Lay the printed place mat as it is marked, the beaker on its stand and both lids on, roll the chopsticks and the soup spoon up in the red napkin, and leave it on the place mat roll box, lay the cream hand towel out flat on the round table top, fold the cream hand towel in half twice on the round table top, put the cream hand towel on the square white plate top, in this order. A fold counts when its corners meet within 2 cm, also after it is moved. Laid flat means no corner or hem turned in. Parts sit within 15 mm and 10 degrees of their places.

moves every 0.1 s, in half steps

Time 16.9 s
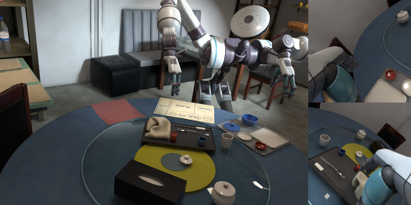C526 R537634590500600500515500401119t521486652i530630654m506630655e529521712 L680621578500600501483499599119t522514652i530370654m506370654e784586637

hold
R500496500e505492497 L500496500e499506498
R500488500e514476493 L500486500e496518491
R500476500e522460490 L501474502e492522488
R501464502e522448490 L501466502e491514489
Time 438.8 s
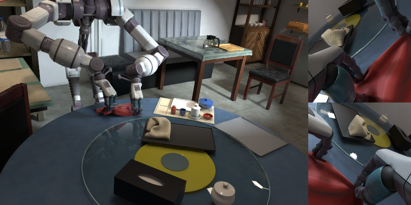C526 R449677595498600502567503425000t522552651i529569654m506567653e325579611 L487691619500600500463500593039t522472653i530412654m506412654e521636751

hold
L500506500
L500508500
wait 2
Lt500499500i499502500m500501500
Lt500497500i499500500
Lt500491499i500504500m500503500
Lt501486497i500507499m500504499
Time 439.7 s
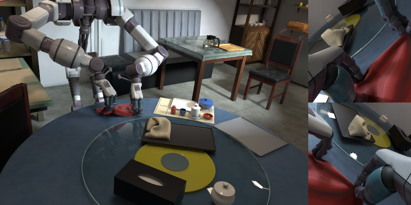C526 R449677595498600502567503425000t522552651i529569654m506567653e325579611 L487691619500600500463500593034t521468653i530414654m506414654e521636750

Lt502480495i500511498m500506498
Lt501487497m500506499
Lt500496500i500504500
Lt499503502i500499501
Lt499505502m500501501
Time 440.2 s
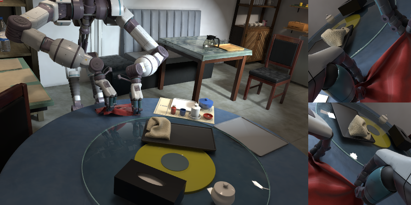C526 R449677595498600502567503425000t522552651i529569654m506567653e324579611 L487691619500600500463500593014t522456651i530422653m506420653e521636751

hold
Lt500503501
Lt500505501i500498501m500499501
Lt499506502
Lt500502501i500498501
Lt500497500i500501500m500501500
Li500501500
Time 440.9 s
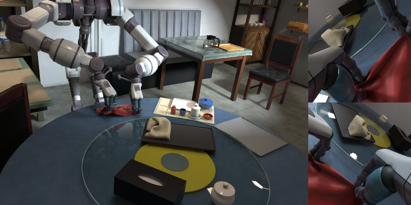C526 R449677595498600502567503425000t522552651i529569654m506567653e324579611 L487691619500600500463500593017t522459652i530421654m506421654e521636751

Lt500493498i500503499m500502499
Lt501493498i500504499m500503499
Lt501489497i500507498m500504499
Lt501489497i500508498m500504499
Lt501485495i500511497m500505499
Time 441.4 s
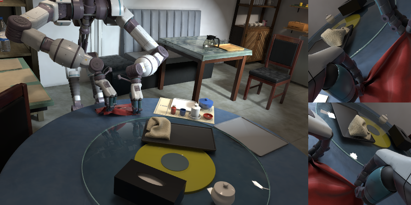C526 R449677595498600502567503425000t522552651i529569654m506567653e324579611 L487691619500600500463500593000t523446649i530428652m506426652e521636751

Lm500505499
Lt501488495i500510497m500505499
Lt501489496
Lt502487495i499512496m500503499
Lm500502500
Lt502485494i499514496m500503500
hold
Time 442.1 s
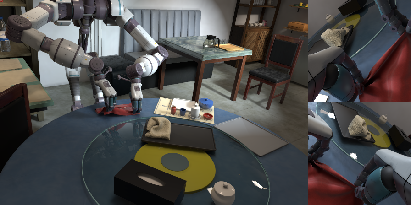C526 R449677595498600502567503425000t522552651i529569654m506567653e324579611 L487691619500600500463500593000t522446650i529428653m506432652e521636751

Lt503483493i500515495m500503499
Lt503482493i500516495m500503499
Li500516494
Lt502481492m501503499
Li499517494m501504499
hold
Lt502480492
Li500517493
Lt503479491m500504498
Li500518493
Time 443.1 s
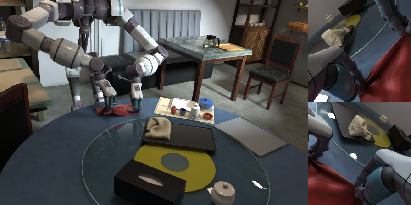C526 R449677595498600502567503425000t522552651i529569654m506567653e325579611 L487691619500600499463500593000t522445651i530429654m506434652e521636751

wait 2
L498504501
L498500501
L497496499t502479491
L497490499m500503499
L497486499
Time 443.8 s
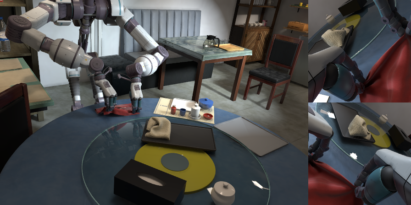C526 R449677595498600502567503425000t522552651i529569654m506567653e324579611 L486689619500600500463500593000t523445651i531428654m506436651e521636750

L498486501
L497488502t502479491m500503499
L497486502i498519493
L497484502
L496484505i498520492m501504498
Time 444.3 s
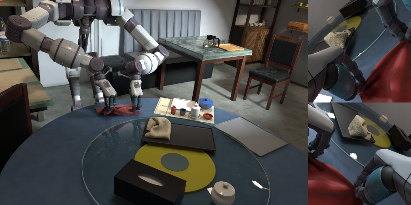C526 R449677595498600502567503425000t522552651i529569654m506567653e324579611 L486686619500600500463500593000t522444651i531428655m506436652e522635750

L494484506t503479490
L493484504
L495482503
L495482503
L495482503e508490497
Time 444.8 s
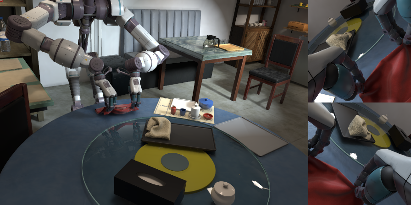C526 R449677595498600502567503425000t522552651i529569654m506567653e324579611 L484681621500600500463500593000t522444651i531428655m506436652e522634750

L495484503
L498486504
L498490504
hold
hold
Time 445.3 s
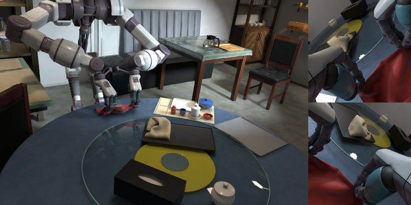C526 R449677595498600502567503425000t522552651i529569654m506567653e324579611 L484679621500600500463500593000t522444651i531428655m506436652e523632750

hold
R498498501 L498500501
R498496504 L498498504500498500500
R496494505499502498500 L497494507500496500500
R493492507499504498500 L497492507500494500500
R490490511499504498500 L497490509500494500500
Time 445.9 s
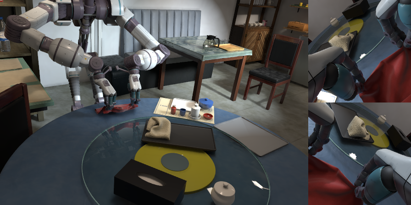C526 R448676596498600502565502424000t522552651i529569654m506567653e323579611 L483677623500600500461500592000t522444651i531428655m506436652e523633750

R490488514499504498500 L494488513500492500500
R488486515499504498500 L493486514500492500500
R488484518499504498500 L491486515500492500500
R486484519 L492486517500494500500
R486486519497502499500 L491488520500496500500
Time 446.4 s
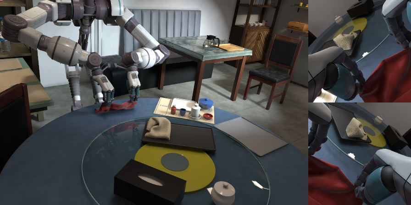C526 R444672600500600501563501423000t522552651i529569654m506567653e319579611 L481674627500600500455500589000t522444651i531428655m506436652e523633752

R484486520e487490502 L491488523
R484488523 L489488524502498499500
R484488523 L488488525
R483490525 L486490523
R482492524 L486494523e508496512
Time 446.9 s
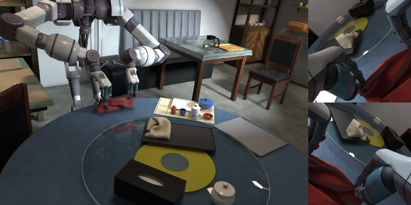C526 R440669606500600500563500422000t522552651i529569654m506567653e315578612 L478671633500600500454500589000t522444651i531428655m506436652e524633754

R483492525 L486494523
R483494525 L488496525
R483496525e485496503 L488496525
R482498524e488496503 L486498523
R483500525e488498503 L486500523
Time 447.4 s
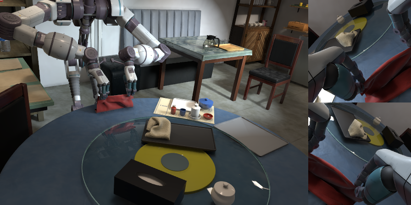C526 R436668612500600499563499422000t522552651i529569654m506567653e311577613 L475670639500600500454500589000t522444651i531428655m506436652e525633758

R481504526e488502503 L486504523
R481506526 L486508523
R483508525 L486510523
R485510524 L486510523
R483514525 L486514523
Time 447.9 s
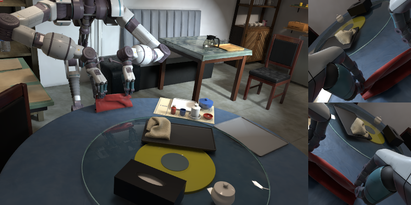C526 R432670619500600500563500422000t522552651i529569654m506567653e308579614 L471672645500600500454500589000t522444651i531428655m506436652e525634761

R483516525 L485516521
R485516524 L487518520
R486518523e495508503 L489518519
R487520520e497508502 L489518517
R488522518e497510502 L491520515
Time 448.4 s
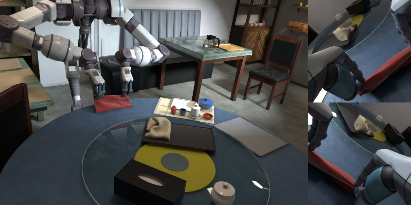C526 R428674624500600500563500422000t522552651i529569654m506567653e306582615 L468677649500600500454500589000t522444651i531428655m506436652e524636765

R488526518 L490524514
R489524517 L493520512
R491524515 L492520510e500500512
R491524515 L495520510
R493522512 L494520509
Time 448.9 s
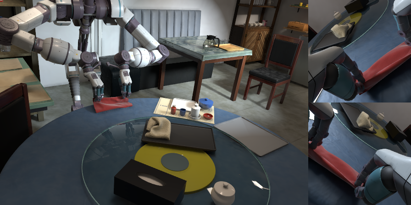C526 R425680628500600500563500422000t522552651i529569654m506567653e305585616 L466682652500600500454500589000t522444651i531428655m506436652e523638768

R493526512 L495520508
R494524509 L496516505
R495520508 L498514504498500501500
R496518505 L498512504
R496514505 L498510504
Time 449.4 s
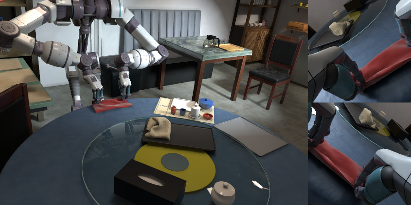C526 R424686630500600500563500422000t522552651i529569654m506567653e304590617 L465686654500600500454500589000t522444651i531428655m506436652e522639770

R498510504 L499506503
R499506503 L498506501
L500502500
hold
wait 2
R498502501 L500502500
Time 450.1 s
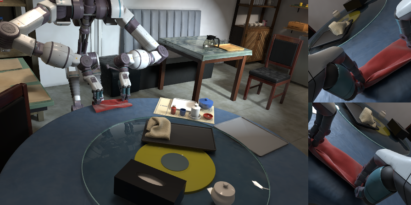C526 R424687631500600500563500422000t522552651i529569654m506567653e304591617 L465687654500600500454500589000t522444651i531428655m506436652e522640771

R498504501 L499502503
R498504501e502498499 L498504504
R498504501e503498498 L498504504
R498504501e502498499 L498506501
R498506501 L499504503
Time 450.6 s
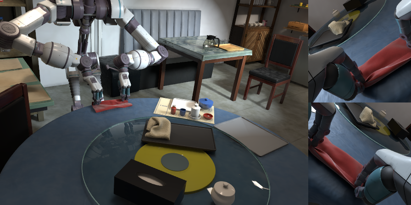C526 R423688631500600500563500422000t522552651i529569654m506567653e305591617 L465688655500600500454500589000t522444651i531428655m506436652e522640771

hold
hold
hold
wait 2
Rt501504498i500495498m500502500 Lt501489495i499513495m500499500
Rt500492501i500505500m499510502 Lt500507500i499500498m499489502
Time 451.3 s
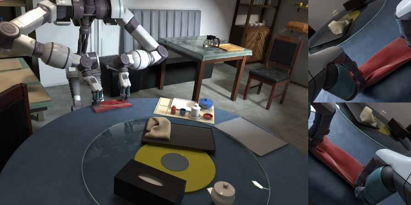C526 R423688631500600500563500422000t522551651i530570654m506568653e305591617 L465688655500600500454500589000t522444651i531428655m506436652e522640771

Rt500483502i500512501m499514502 Lt499520502i499491499m499484502
Rt500482503i500513501m500512502 Lt500522502i499489500m500483502
R501500502t500489501i500508500 Lt500516502m500491501
Rm500502500 Lt500506501i500497501
hold
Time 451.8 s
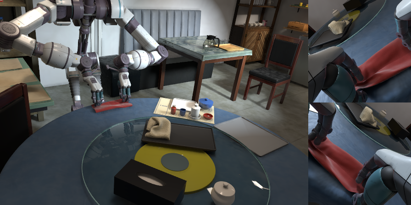C526 R423688631500600500563500422027t522534653i530582654m506581655e305591617 L465688655500600500454500589028t522466653i530418655m506418654e522640771

hold
R498498501 L498500501
hold
R498498501 L498498501
R498498501 L498498501
R499498503 L499498503
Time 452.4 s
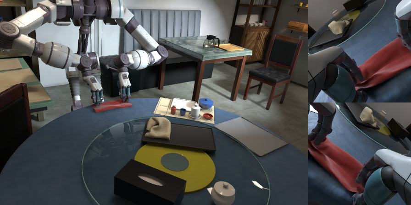C526 R423688632500600500563500422027t522534653i530582654m506582655e304591617 L465688655500600500454500589028t522466653i530418655m506418654e522640771

R499498503 L499498503
R499498503 L499498503
R498498501 L498498501
R498496501 L498498501
R498492501 L498496501
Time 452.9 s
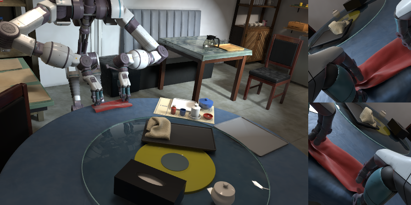C526 R423687632500600500563500422027t522534653i530582654m506582655e304590617 L464687656500600500454500589028t522466653i530418655m506418654e522640772

R498486501 L498490501
R498482501 L501484502
R500478500 L500480500
R502478496502502499500 L500478500
R506478491 L501478497
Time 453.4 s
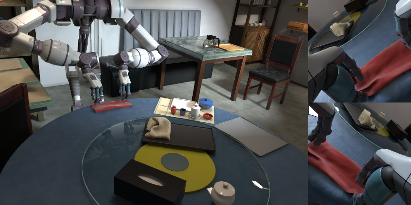C526 R423683632500600500563500422027t522534653i530582654m506582655e303588617 L464683656500600499454500589028t522466653i530418655m506418654e522639771

R513480487502502496500e502484496 L505478492499500503500e508490490
R520482480504502495500 L508480483498498504500e510488489
R525484472506504494500 L514480477497496507500
R526484471506504494500 L516482470495496508500
R525484472505504492500 L516482470497496509500
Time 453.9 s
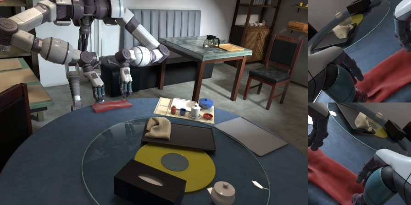C526 R428678627504600504561500420027t522534653i530582654m506582655e304585616 L466678651496600497452500588028t522466653i530418655m506418654e524637769

R525484472505504492500 L516482470495496508500
R523486473505504492500 L515484471495496508500
R517490479504502495500e505490497 L512488478496498505500
R512492485 L507492486498498504500
R507496493501500497500
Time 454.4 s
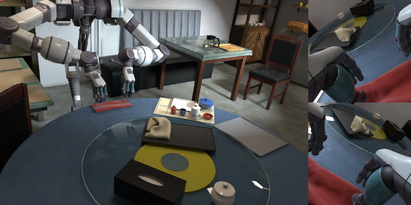C526 R433675621509599507559500419027t522534653i530582654m506582655e305584615 L469675645491599495450500587028t522466653i530418655m506418654e524636767

hold
L500500500498500501500
hold
hold
hold
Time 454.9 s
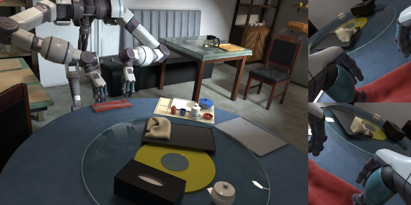C526 R433675621510599507559500419027t522534653i530582654m506582655e305584615 L469674645489599494450500586028t522466653i530418655m506418654e524637767

Lt500501500i500497500m500501500
Lt499511502i498486503m500509495
Lt500527502i496470502m501523473
Lt500538500i493461498m502524454
Lt501535497i494471496m503516454
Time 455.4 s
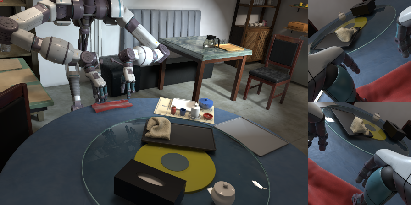C526 R433675621510599507559500419027t522534653i530582654m506582655e305584615 L469674645489599494450500586057t521492656i526388657m507441626e524637767

Lt500522496i496482496m502506471
Lm500502488
Lm500500494
Lm500499496
Lm500499497
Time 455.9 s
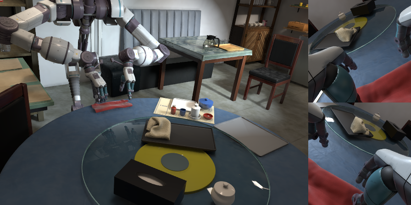C526 R433675621510599507559500419027t522534653i530582654m506582655e305584615 L469674645489599494450500586084t521513652i522372653m509446594e524637767

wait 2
Rt500498501i500504502m500499499
Rt499486503i498517504m501486488
Rt499470503i495533502m502477469
Rt500465500i493535498m502479453
Rt501467496i494528495m502489456
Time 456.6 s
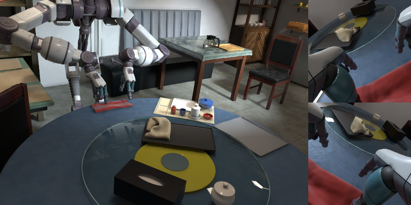C526 R433675621510599507559500419052t521512657i526609658m506561631e305584615 L469674645489599494450500586084t521514652i522372653m508446593e524637767

Ri497515496m501499475
Rm500499489
Rm500499495
Rm500498497
hold
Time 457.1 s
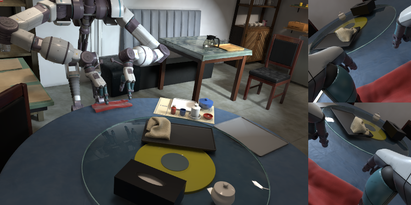C526 R433675621510599507559500419085t522486652i522629653m508555593e305584615 L469674645489599494450500586084t521514652i522372653m508446593e524637767

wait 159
Rt500509502i500492502 Lt500494502i499503501
Rt500512502i500488502 Lt500490501i499506501
R502502499t499514501i499487501 L499502498t500488501i500509501
R502504499t499512500i499489500 L499504496t500489500i500509500
R504504499502502499500t500511500i500490500 L499506496500498500500t500490500i500506499
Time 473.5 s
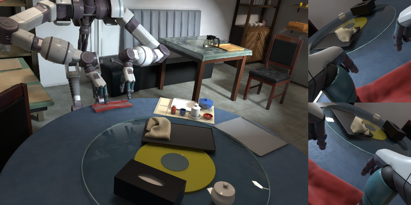C526 R434675621510599507559500419064t521500653i521615655m508554593e305584615 L469674644489599494450500586067t521502653i521384656m508446593e524637767

R504504499t500510500i500490499 L499506496498498501500t500489500
R503504498t500509496i500489493 L498504497t500490499i500505499
R502504499t501510489i501490487 L499504496t501490493i500507499
R503504501t502510484i502492486 L499504496t502490486i500509495
R503504501501502497500i502497492 L499506496498498501500t502491484i501510490
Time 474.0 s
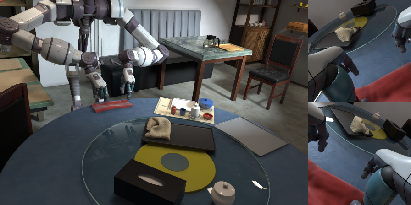C526 R434676621511599507558500419035t523519643i523596642m508554593e306585615 L469676643489599493449501586041t523483647i521396653m508446593e523638767

R503504501t501504491i500499498 L498504497i502509485
R502504499t500502496i501499497 L498504497t500497494i501504492
R503504498t500501498 L499504496i501503492
R503506498 L499506496i501502496
R504506499501502497500 L499506496498498501500
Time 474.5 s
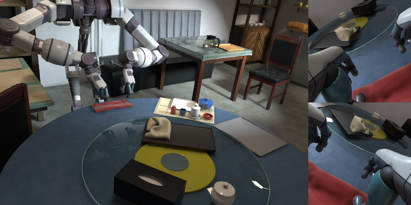C526 R435677620512599508557500418030t524523634i524594637m508554593e306586615 L469677642489599492448501586030t524477635i524406637m508446593e523639767

L499504496t501500500
R502504499 L501504497
R502504499 L499502496498500501500
R504506499 L499506496
R504504499
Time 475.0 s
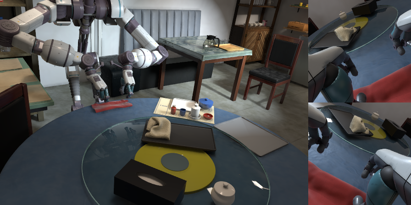C526 R436679620513599508556499417030t524523634i524594637m508554593e306588616 L469678641488599491447501585030t524477635i524407637m508446593e522639767

R504504499502502499500 L501504497500498500500
R502504499501502497500 L499504496498498501500
R502504499 L498506497
R502504499 L498506497
R503504498 L499504496
